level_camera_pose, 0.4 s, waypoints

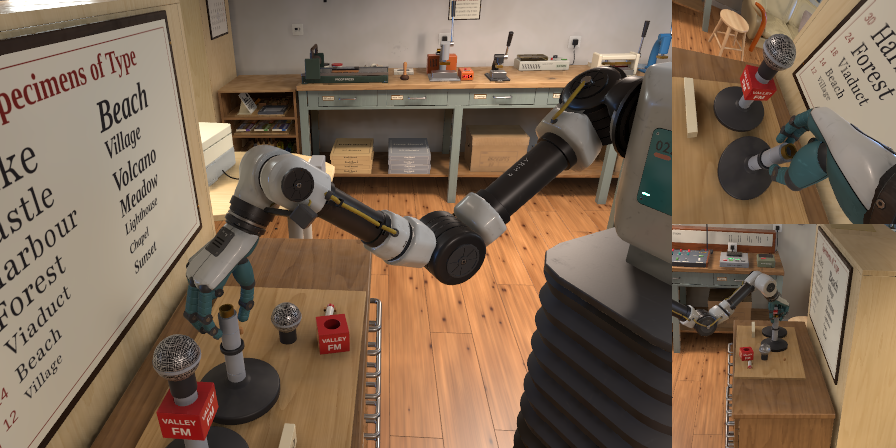R -170 445 586, 0 100 1, -75 1 -66, 32, tips 15 23 125, 24 70 125, 6 70 125, -10 40 65, -21 39 59. Base. Camera 597, -1 45 89, 100 3 0
R458611396500600501425501434032t500500500i500500500m500500500r500500500l500500500 B500500500

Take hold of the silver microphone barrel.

R458611396500600500492500400021t500503499i500493500m500491500r501500501
